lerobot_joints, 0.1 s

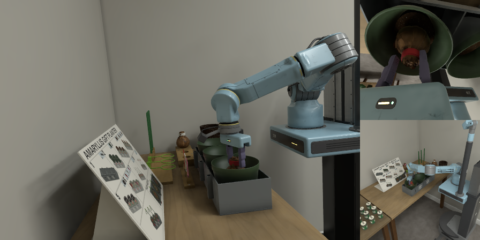R joints -76 73 -71 98 51 83 119, 494 318 133, -1 0 -100, 36 -93 0, 47. Torso joints 580. Base. Camera 684 1058 369, -5 -99 -12, -99 6 -9
{"j1.pos": -75.9, "j2.pos": 73.1, "j3.pos": -71.1, "j4.pos": 98.1, "j5.pos": 50.8, "j6.pos": 83.1, "j7.pos": 118.7, "grip.pos": 65, "t1.pos": 580.5, "forward.pos": 0.0, "left.pos": 0.0, "turn_left.pos": 0.0}

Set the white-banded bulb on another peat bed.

{"j1.pos": -75.8, "j2.pos": 72.6, "j3.pos": -71.7, "j4.pos": 98.4, "j5.pos": 50.0, "j6.pos": 83.7, "j7.pos": 118.1, "grip.pos": 65, "t1.pos": 580.6, "forward.pos": 0.0, "left.pos": 0.2, "turn_left.pos": 0.0}
